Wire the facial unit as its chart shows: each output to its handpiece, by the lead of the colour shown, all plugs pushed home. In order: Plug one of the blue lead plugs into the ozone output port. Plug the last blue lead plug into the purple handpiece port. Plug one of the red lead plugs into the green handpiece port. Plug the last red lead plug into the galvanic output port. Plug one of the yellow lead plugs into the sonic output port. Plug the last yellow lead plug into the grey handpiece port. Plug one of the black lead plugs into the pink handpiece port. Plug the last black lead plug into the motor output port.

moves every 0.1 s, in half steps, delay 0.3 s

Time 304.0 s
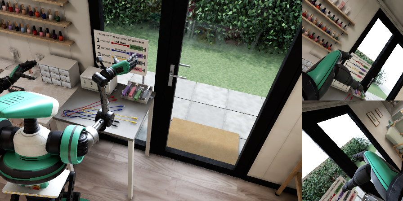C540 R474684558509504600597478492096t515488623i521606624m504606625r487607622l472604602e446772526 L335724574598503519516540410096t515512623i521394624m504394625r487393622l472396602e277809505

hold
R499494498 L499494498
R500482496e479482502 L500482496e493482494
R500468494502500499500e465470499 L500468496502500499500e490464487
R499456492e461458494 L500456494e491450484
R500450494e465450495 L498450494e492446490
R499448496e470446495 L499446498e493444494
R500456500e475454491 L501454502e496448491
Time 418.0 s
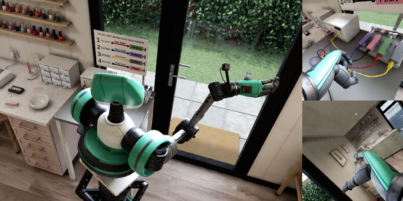C540 R624646468568505573572478434096t515488623i521606624m504606625r487607622l472604602e558732469 L471805597533593515564490424011t517472606i518434607m507457574r490460566l479461560e418784508

L486512435504560500500
L486516435506560499500
L486522435506558499500
L489524441504554498500
L489524449504548498500
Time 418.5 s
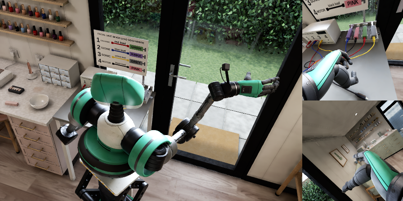C540 R624646468568505573572478434096t515488623i521606624m504606625r487607622l472604602e558732469 L467807578537593499513494401011t517472606i518434607m507457574r490460566l479461560e393776494

L490522461504538500500
L493518472502526500500
L497510484500514498500
L497504494500506498500
hold
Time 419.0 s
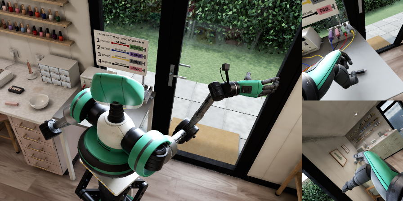C540 R624646468568505573572478434096t515488623i521606624m504606625r487607622l472604602e558732469 L464813563535593487467499406011t517472606i518434607m507457574r490460566l479461560e376761489

hold
hold
L512512501496504502500
L522526500494508505500
L520538502494508503500
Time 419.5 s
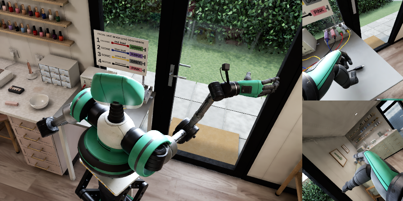C540 R624646468568505573572478434096t515488623i521606624m504606625r487607622l472604602e558732469 L464814561534593485461500408011t517472606i518434607m507457574r490460566l479461560e374759490

L512540501496506500500
L506532501498504500500
L502522500
L500512498
hold
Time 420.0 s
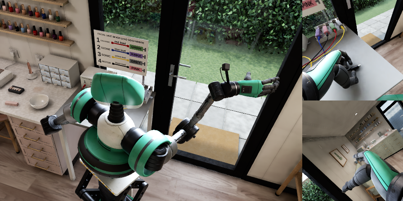C540 R624646468568505573572478434096t515488623i521606624m504606625r487607622l472604602e558732469 L468822561532593479455495411011t517472606i518434607m507457574r490460566l479461560e376761496

hold
Li499500501
Lt500497500i499501501
Lt500495500i500504501
hold
Li500504501
Li500504501
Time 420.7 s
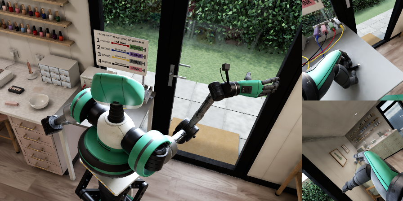C540 R624646468568505573572478434096t515488623i521606624m504606625r487607622l472604602e558732469 L468824561532593480455496411011t517471606i518434607m507457574r490460566l479461560e377762497

Lt500499500i500504501
Lt500498500i500504501
Lt500497500i500504501
Lt501498498i501503498l500500499
Lt502488493i503511493m500500498r500500498l500500498
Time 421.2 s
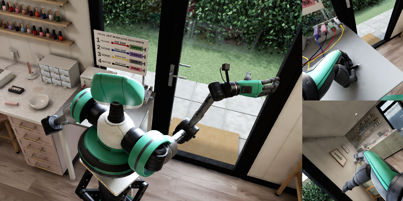C540 R624646468568505573572478434096t515488623i521606624m504606625r487607622l472604602e558732469 L468824561532593480455496411003t517467606i518440607m507457574r490460566l479461560e377762497

Lt503480487i504518487m500500497r500500497l501500497
Lt503479486i503519487m500500497r500500497
Lt503479487i502520487m500500497r500500497l501499497
Lm500500497r500500497
Li504520487m500500497r500500497l500500498
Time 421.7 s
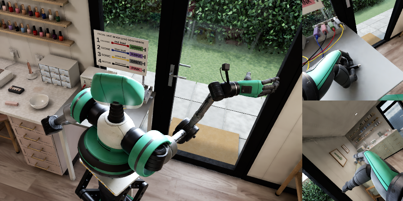C540 R624646468568505573572478434096t515488623i521606624m504606625r487607622l472604602e558732469 L468824561532593479455495411000t518464605i521443606m507457572r490460564l479461558e377762497

Lm500500497r500500497l500500498
hold
Lm500500497r500499497l500499498
L498504500
hold
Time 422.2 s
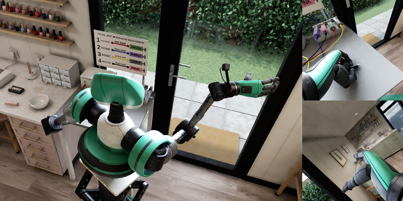C540 R624646468568505573572478434096t515488623i521606624m504606625r487607622l472604602e558732469 L468824561532593479455496411000t517464605i519443607m507456567r490460560l479461554e377762497

L498502500m500499498r499499499l500499499
L496488500
L494468503
L491444509500496500500t503481488i504519488m500499499r500499499l500499499
L483430516500490500500t502485491i503515491m500499499
L467436537498474500500t502489495i502512494m500499498r500499498l500499498e493490495
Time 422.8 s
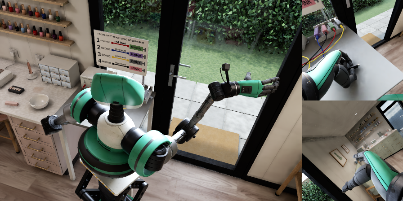C540 R624646468568505573572478434096t515488623i521606624m504606625r487607622l472604602e558732469 L467822561532593479455495411000t517463605i519443607m507455563r490458557l478459552e377761497

L451452559494458501500t502488494i502513493m500500499r500499499l500500499
L443474574494448501500t503485492i503515491
L441492578494444501500t503483489i502517488m500500501l500500501
L441500578496442500500t503481487i502519486
L441502578496442500500t504479486i505520486
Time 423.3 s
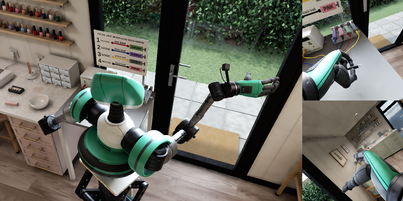C540 R624646468568505573572478434096t515488623i521606624m504606625r487607622l472604602e557732469 L459808571536592485477493403000t517464606i521443608m507454561r490457555l478458550e375759495

L441502576496442500500t503479486i504520485e532528523
L441502576496442500500
L441502578496442500500
L443502578494442501500
L445502577494442501500e538514559
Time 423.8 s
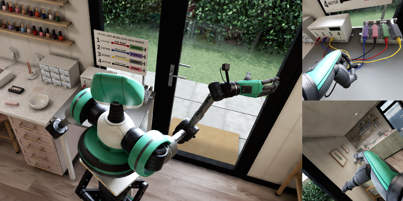C540 R624646468568505573572478434096t515488623i521606624m504606625r487607622l472604602e557732469 L443807592540592501529488405000t518464605i519443607m507454562r490457555l477458551e383768496

L445502577496442502500
L450506573496444502500
L460510566496444502500
L473518553496450502500
L486524539496456500500
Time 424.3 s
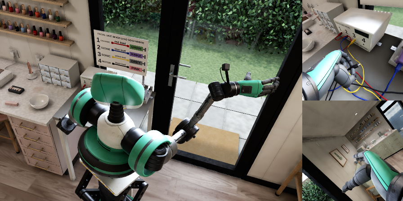C540 R624646468568505573572478434096t515488623i521606624m504606625r487607622l472604602e558732469 L428808613535592517573484434000t518464605i519443607m507454562r490457555l477458551e393773509

L496524526498466500500
L503518514498476502500e524496524
L503510506t502481488i504519486
L500502502t502485492i503516490l501500499
Lt501489495i502512493m500500499r500499499
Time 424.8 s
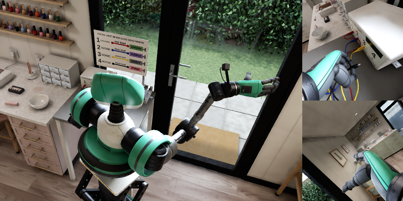C540 R624646468568505573572478434096t515488623i521606624m504606625r487607622l472604602e558732469 L423814625527593526593482468000t518464605i519443607m507454562r490457555l477458551e406773523

Lt501492496i502510494
hold
Lt502491495m500500501r500500501l500500501
hold
hold
